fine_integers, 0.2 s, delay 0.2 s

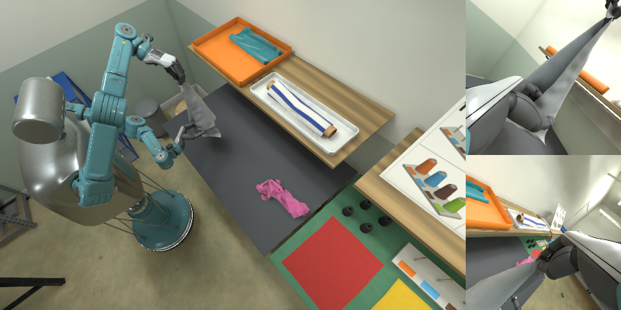R 545 -96 517, 13 -24 -96, 45 -85 28, 0, tips 14 49 121, 22 54 125, 4 52 124. L 532 -154 275, 93 -35 -7, -35 -94 0, 24, tips 15 -27 125, 21 -66 125, 4 -66 126. Base. Camera 367 -798 1073, 21 47 -86, 79 -59 -13
54452,-9570,51741,27832,6921,957,0,1413,4921,12060,2199,5394,12480,373,5210,12407,53155,-15432,27510,20990,-3796,19559,2359,1476,-2748,12461,2115,-6575,12524,384,-6640,12556,0,0,0

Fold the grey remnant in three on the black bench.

54454,-9538,51741,27831,6911,960,0,1966,7249,10647,1925,3290,11379,471,4264,11912,53241,-14884,27515,20992,-3795,19560,1155,1499,-3393,12447,2113,-6101,12503,386,-6040,12536,-7,0,0
